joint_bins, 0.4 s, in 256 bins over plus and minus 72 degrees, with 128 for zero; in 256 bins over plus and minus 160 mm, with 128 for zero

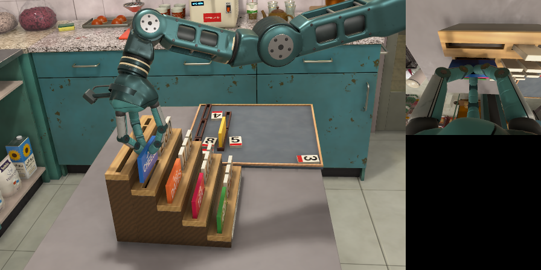R joints -28 72 37 31 -81 141, 606 355 201, -9 4 -99, -31 -95 -1, 6, tips 0 -9 150, 8 4 150, -14 8 153. Torso joints 678. Base. Camera 179 1066 644, 34 -82 -46, -93 -35 -6

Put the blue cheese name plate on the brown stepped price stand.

128 127 128 128 128 128 0 128 128 128 128 128 128 128 128 128 128 128 128 128
